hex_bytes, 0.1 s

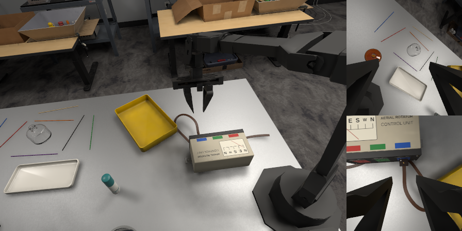R 49 427 412, 2 93 -36, -100 -2 -10, 31. L -657 251 225, 0 79 61, 78 -37 49, 66. Camera 568, -5 74 67, 100 7 0

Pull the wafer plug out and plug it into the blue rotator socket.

done
